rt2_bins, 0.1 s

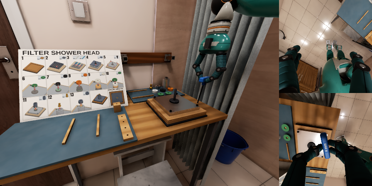R 203 -525 162, 2 1 -100, -93 36 -1, 10, tips 0 -13 145, 12 13 146, -12 15 146. L 342 184 389, 0 0 -100, 0 -100 0, 126, tips 0 75 145, 12 -74 147, -12 -74 147. Base. Head -52 22. Camera 165 -73 252, 58 -73 -37, -78 -62 0

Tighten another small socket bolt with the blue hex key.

0 128 127 126 128 128 128 255 128 128 128 128 128 128 128 128 128 128 128 128 128 128 128 0 128 128 128 128 128 128 128 128 128 128 128 128 128 128
